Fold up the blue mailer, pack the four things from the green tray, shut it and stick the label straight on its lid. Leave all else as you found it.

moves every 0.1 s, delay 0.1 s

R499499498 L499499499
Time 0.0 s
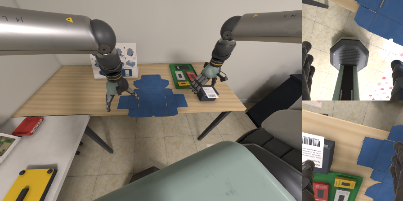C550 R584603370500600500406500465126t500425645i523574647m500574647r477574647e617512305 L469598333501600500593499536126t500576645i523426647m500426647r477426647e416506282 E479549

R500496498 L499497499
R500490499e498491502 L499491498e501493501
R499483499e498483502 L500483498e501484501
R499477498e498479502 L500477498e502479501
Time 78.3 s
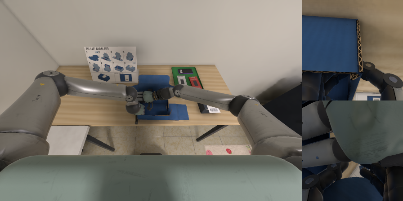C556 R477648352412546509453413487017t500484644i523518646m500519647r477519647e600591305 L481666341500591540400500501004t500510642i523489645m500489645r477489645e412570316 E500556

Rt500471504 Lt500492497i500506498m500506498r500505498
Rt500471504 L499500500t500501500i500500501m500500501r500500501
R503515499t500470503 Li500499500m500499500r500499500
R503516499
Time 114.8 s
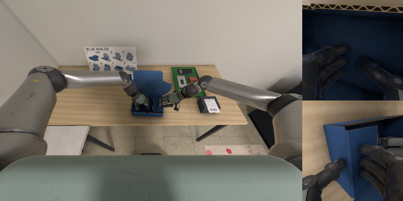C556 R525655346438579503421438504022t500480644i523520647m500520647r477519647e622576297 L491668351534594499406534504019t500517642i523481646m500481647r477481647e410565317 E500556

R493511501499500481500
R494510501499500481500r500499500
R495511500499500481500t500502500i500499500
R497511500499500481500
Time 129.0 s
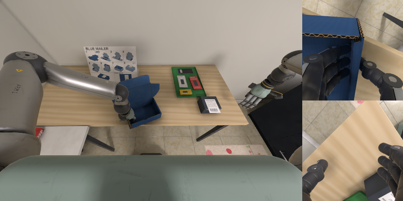C556 R665642347500600500438500421084t500448645i523550647m500550646r477551646e637545283 L465662322494599516407500463008t500515646i523489647m500489647r477490647e407552316 E500556

L504499516500506500500t500492497i500502499m500504498r500505499
L505499522500507500500t500485494i500504497m500508497r500508498
L506500526500509499500t500480491i500506496m500510496r500510497
L507500528500510499500t500482492i500507497
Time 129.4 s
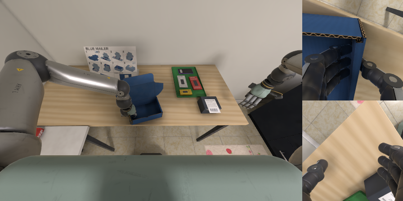C556 R665642347500600500438500421084t500448645i523550647m500550646r477551646e637545283 L467662331495599516404500472005t500513645i523491646m500491646r477491646e408552316 E500556

L508499530501510500500i500508497e510496505
L508499530501509500500e512495506
L508499528500509500500
L507499524500508500500
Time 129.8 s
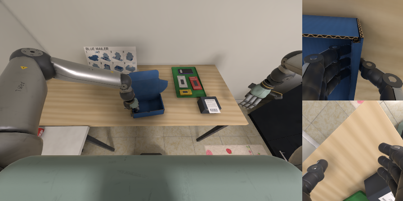C556 R665643347500600500438500421084t500448645i523550647m500550646r477551646e637545283 L471663342497599517401500484004t500513645i523490646m500491646r477491646e412551318 E500556

L506499519500506500500
L503499513500504500500
L502499507501503500500
L501499503
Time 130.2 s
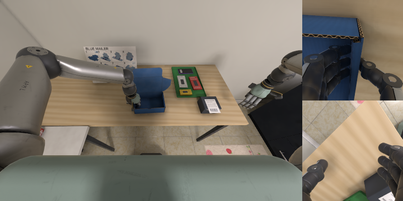C556 R665643347500600500438500421084t500448645i523550647m500550646r477551646e637545282 L474662352499599517400500495004t500513645i523490646m500491646r477491646e415550319 E500556

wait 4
Lt500484493r500510496
hold
L498499498
hold
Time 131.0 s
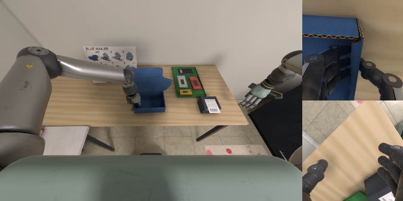C556 R665643347500600500438500421084t500448645i523550647m500550646r477551646e637545283 L474662352499598518400500496005t500513645i523490646m500491646r477491646e416550319 E500556

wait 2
Lt500492496i500504498m500504498r500505498
Lt500501500i500501500m500501500r500501500
Li500499500m500499500r500499500
hold
Lt500500499i500498500m500499500r500499500
